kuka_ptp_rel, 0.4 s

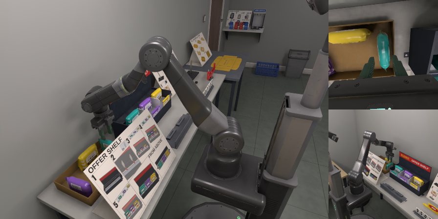R joints -16 46 72 0 62 17, 627 96 135, 0 0 -100, -2 -100 0, 42. Torso joints 508. Base. Camera 4 684 784, 37 -75 -54, -91 -42 -4

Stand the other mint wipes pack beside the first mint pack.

PTP_REL {A1 0.22, A2 3.67, A3 1.59, A4 0.28, A5 -5.31, A6 -0.38}
